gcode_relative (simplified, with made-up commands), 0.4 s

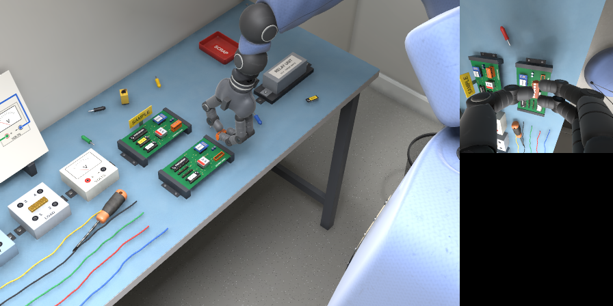R 703 -180 107, 21 14 -97, -98 0 -21, 6, tips 0 -16 159, 15 12 160, -15 12 160. Base. Camera -119 744 1373, 44 -51 -74, -75 -66 1

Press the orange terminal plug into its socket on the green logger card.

G91 G1 X-1.9 Y13.9 Z-26.1 A-6.8 B5.5 C-2.2 S0.0
M100 (base) -0.2 -0.2 -0.1
